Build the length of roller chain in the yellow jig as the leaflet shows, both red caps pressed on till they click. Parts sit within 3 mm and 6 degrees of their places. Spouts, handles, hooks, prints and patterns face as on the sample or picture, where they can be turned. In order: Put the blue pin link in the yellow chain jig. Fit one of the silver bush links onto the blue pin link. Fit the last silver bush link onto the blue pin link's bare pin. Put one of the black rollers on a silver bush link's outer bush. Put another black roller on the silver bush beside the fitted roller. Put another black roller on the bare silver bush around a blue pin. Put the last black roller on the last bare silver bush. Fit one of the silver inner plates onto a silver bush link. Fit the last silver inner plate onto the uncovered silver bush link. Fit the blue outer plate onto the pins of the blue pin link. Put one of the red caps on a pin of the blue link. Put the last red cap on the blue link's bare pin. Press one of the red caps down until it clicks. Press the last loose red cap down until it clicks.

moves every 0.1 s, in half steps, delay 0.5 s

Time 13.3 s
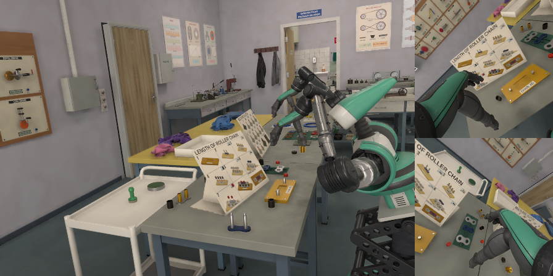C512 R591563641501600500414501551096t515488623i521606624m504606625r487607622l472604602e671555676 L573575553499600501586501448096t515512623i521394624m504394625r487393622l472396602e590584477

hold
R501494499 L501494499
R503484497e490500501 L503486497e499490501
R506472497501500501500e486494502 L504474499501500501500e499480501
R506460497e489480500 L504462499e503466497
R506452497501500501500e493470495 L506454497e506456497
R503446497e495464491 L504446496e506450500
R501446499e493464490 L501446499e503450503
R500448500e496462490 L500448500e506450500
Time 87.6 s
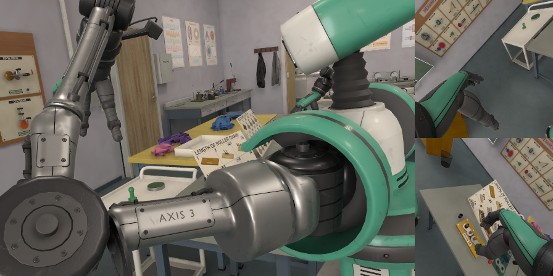C512 R596563572500600498400500494043t515518624i524576625m506576625r490540566l479539560e625532498 L446519388499600501579501438096t515512623i521394624m504394625r487393622l472396602e460530312

B492480516
B491477519
B490475520
B490472522
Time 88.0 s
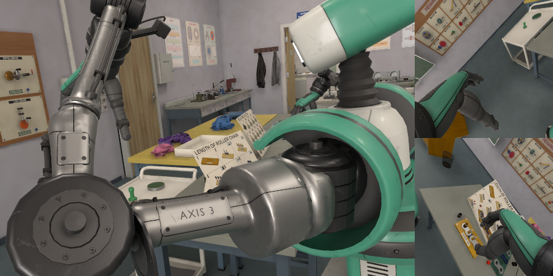C512 R596563575500600498400500492043t515518624i524576625m506576625r490540566l479539560e627532502 L451519388499600501580501441096t515512623i521394624m504394625r487393622l472396602e467530312

B488470524
B488468526
B487466527
B487464529
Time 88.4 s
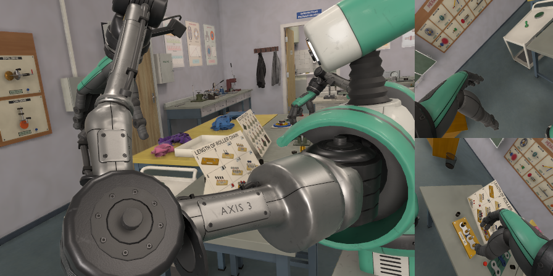C512 R594563582500600498401500487043t515518624i524576625m506576625r490540566l479539560e629532510 L459519387499600501583501445096t515512623i521394624m504394625r487393622l472396602e479530312

B485462531
B485460532
B484458533
B484457534
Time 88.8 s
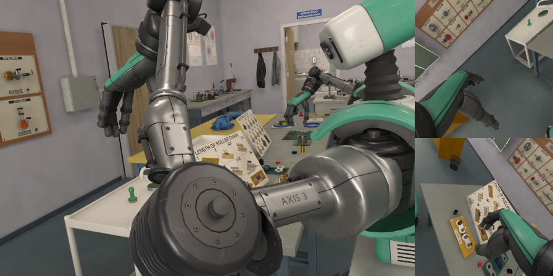C512 R592563590500600498402500480043t515518624i524576625m506576625r490540566l479539560e631532521 L471519387499600501587501451096t515512623i521394624m504394625r487393622l472396602e496530313

B483456536
B483454537
B482453538
B482451539
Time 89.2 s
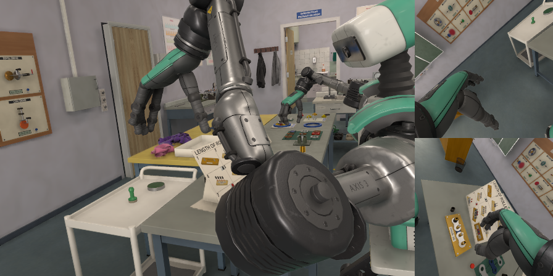C512 R588563601501600498404500471043t515518624i524576625m506576625r490540566l479539560e633532536 L486519387499600501591501459096t515512623i521394624m504394625r487393622l472396602e517530316

B482450540
B482449540
B481449541
B481449541
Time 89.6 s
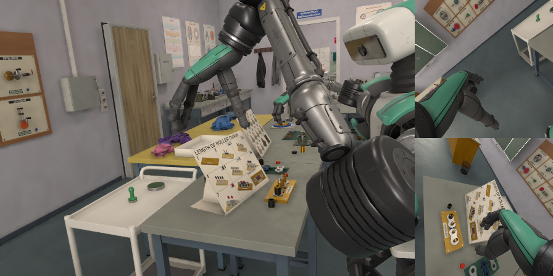C512 R582563613501600498408500461043t515518624i524576625m506576625r490540566l479539560e634532553 L502519389499600500595501468096t515512623i521394624m504394625r487393622l472396602e541530322

B481448542
B480447542
B480447543
B480447542
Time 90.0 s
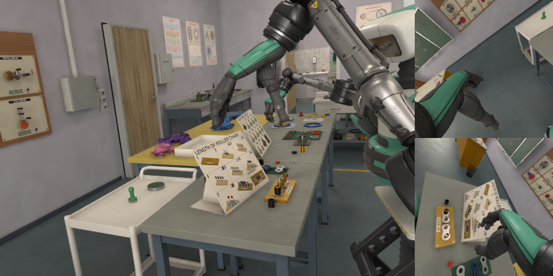C512 R574563625501600498413500451043t515518624i524576625m506576625r490540566l479539560e633532571 L520519394499600500598501479096t515512623i521394624m504394625r487393622l472396602e566530331

B481447542
B481447542
B481447542
B481448542
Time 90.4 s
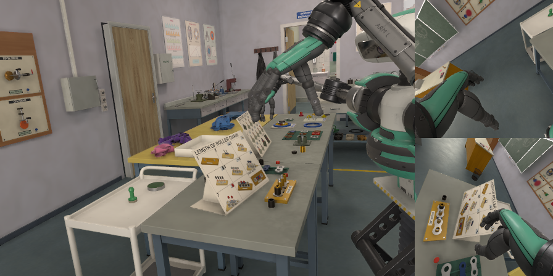C512 R564563636501600498419500441043t515518624i524576625m506576625r490540566l479539560e629532590 L538519401499600500600501491096t515512623i521394624m504394625r487393622l472396602e592530344

B481449541
B481450541
B481450540
B482451539
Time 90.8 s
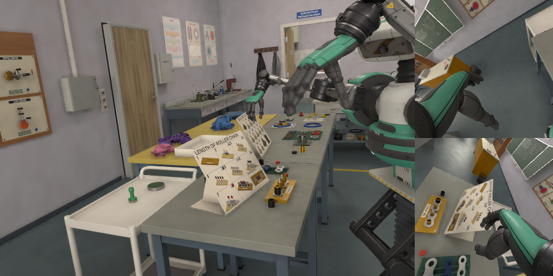C512 R553563647502600498427500432043t515518624i524576625m506576625r490540566l479539560e623532609 L556519410499600500600501503096t515512623i521394624m504394625r487393622l472396602e615530360

B483452538
B483453537
B483455536
B483457535
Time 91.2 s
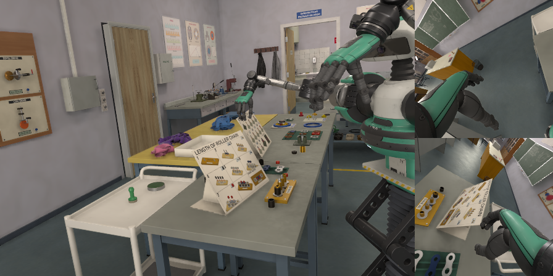C512 R541563655502600498435500424043t515518624i524576625m506576625r490540566l479539560e615532625 L571519421499600500599501514096t515512623i521394624m504394625r487393622l472396602e636530378

B484458534
B485459532
B486461531
B486464529
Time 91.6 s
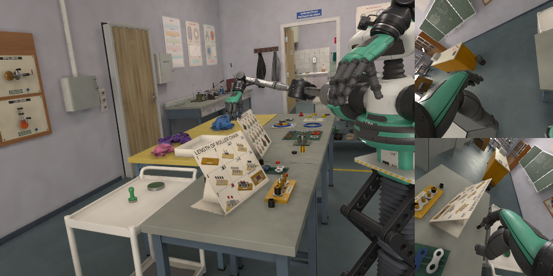C512 R530564663502600498444500417043t515518624i524576625m506576625r490540566l479539560e606532640 L584519432499600500597501525096t515512623i521394624m504394625r487393622l472396602e653530396

B487466528
B487468526
B488469525
B489472523
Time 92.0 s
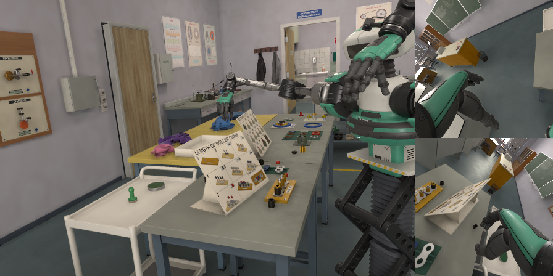C512 R519563668502600499451500413043t515518624i524576625m506576625r490540566l479539560e597532653 L595519443499600500594501534096t515512623i521394624m504394625r487393622l472396602e667530414

B490474520
B491477518
B492479517
B493481516
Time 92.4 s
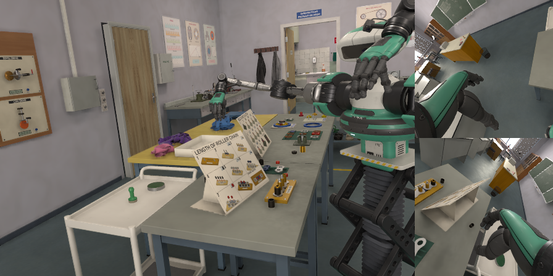C512 R510563671502600499458500409043t515518624i524576625m506576625r490540566l479539560e589532662 L602519453499600500591501541096t515512623i521394624m504394625r487393622l472396602e676530429

B493484513
B494487510
B496489508
B497491507
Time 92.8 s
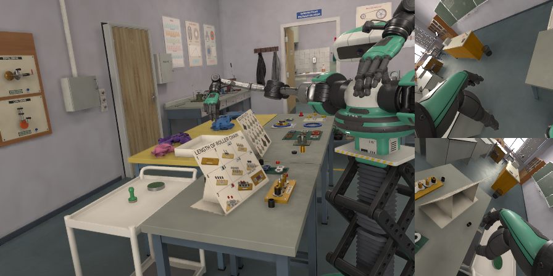C512 R503564673502600499463500407043t515518624i524576625m506576625r490540566l479539560e583532668 L607519460499600499589501546096t515512623i521394624m504394625r487393622l472396602e683530440

B498494505
hold
hold
hold
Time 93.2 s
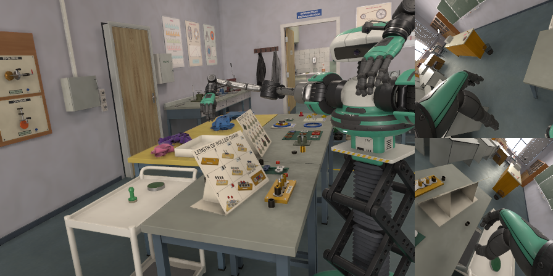C512 R500563674502600499466500406043t515518624i524576625m506576625r490540566l479539560e579532672 L610519465499600499588501548096t515512623i521394624m504394625r487393622l472396602e686530447

hold
hold
hold
R497510494
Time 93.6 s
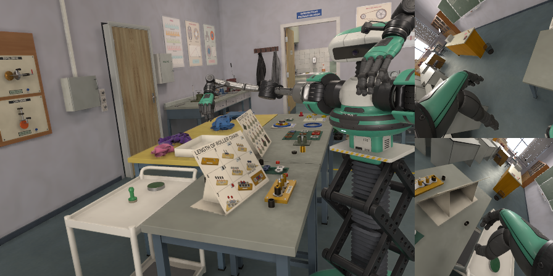C512 R498564674502600499467500406043t515518624i524576625m506576625r490540566l479539560e578532672 L611519466499600499587501549096t515512623i521394624m504394625r487393622l472396602e687530449

R495520483500502500500
R490540468500504500500
R486560456500506500500
R481576444501508501500
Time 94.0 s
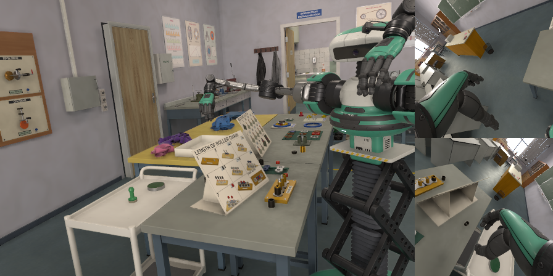C512 R498563674502600499467500406043t515518624i524576625m506576625r490540566l479539560e578532672 L611519465499600499587501549096t515512623i521394624m504394625r487393622l472396602e687530449

R480584437500510503500
R477588434500510503500
R477590434499508501500
R477590434499508501500
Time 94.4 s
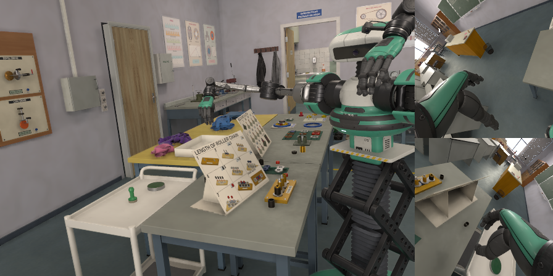C512 R496571668502600499465500406043t515518624i524576625m506576625r490540566l479539560e580534674 L611519465499600500587501549096t515512623i521394624m504394625r487393622l472396602e687530449

R478592435501510501500
R480592440501510501500
R481594444500510503500
R482596451500508503500
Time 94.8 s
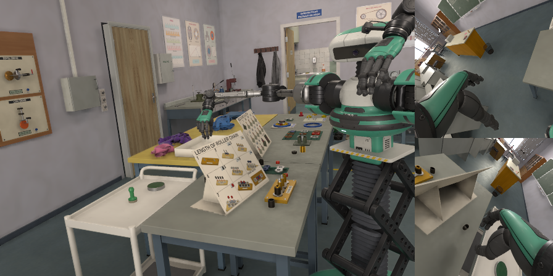C512 R492589655502600500459500409043t515518624i524576625m506576625r490540566l479539560e581537675 L611519466499600499587501549096t515512623i521394624m504394625r487393622l472396602e687530449

R485594460501508501500
R490584474501506501500e478518474
R495568486500506503500
R497544494
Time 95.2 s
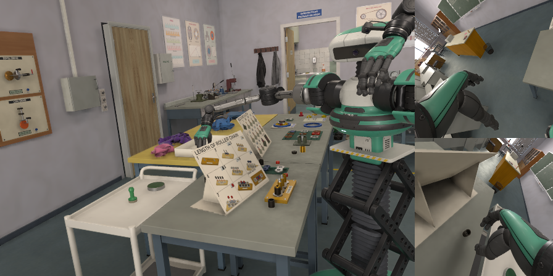C512 R488608643501600500453500412043t515518624i524576625m506576625r490540566l479539560e577540672 L611519465499600499587501549096t515512623i521394624m504394625r487393622l472396602e687530449

R501530499
R500512500
hold
hold
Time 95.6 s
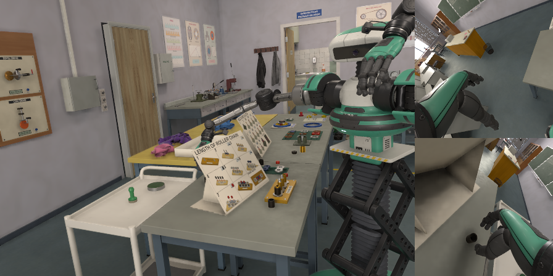C512 R486625637501600500449500414043t515518624i524576625m506576625r490540566l479539560e572545666 L610519465499600499587501549096t515512623i521394624m504394625r487393622l472396602e687530449

R500500500
hold
hold
hold
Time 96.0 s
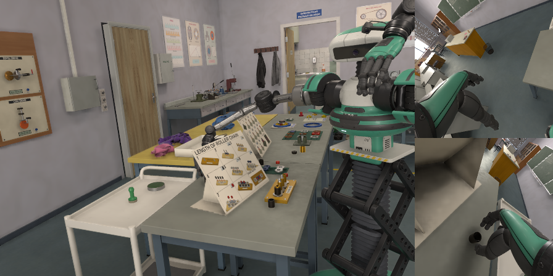C512 R486629637500600500448500414043t515518624i524576625m506576625r490540566l479539560e572546665 L611519465499600499587501549096t515512623i521394624m504394625r487393622l472396602e687530449

R501516501t500505500i500495500m500495500
R503532503t500511500i500489500m500489500
R503538503t500511500i500489500m500488500
R500532500t501501500i499500500m500499500
R500520500t501506499i499498499m500498499r500500499l500500499
Rt501511497i499495499m500495498r500500497l501500497
Rt501514497i500492499m499493498
Rr500500497l501501497
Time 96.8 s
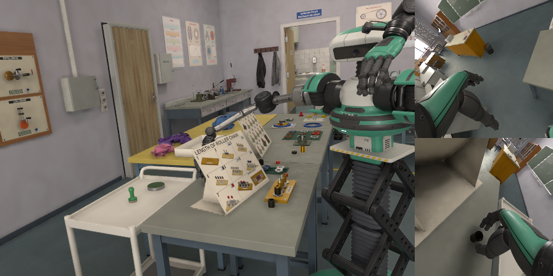C512 R487633637500600500449500414029t515525624i524568625m506569625r490540566l479539560e571548664 L611519465499600499587501549096t515512623i521394624m504394625r487393622l472396602e687530449

Ri499493498m500494498r500500497l501500497
R500498500t501512497i499492498
R500490500r500500497l500500498
R500478500l500500498
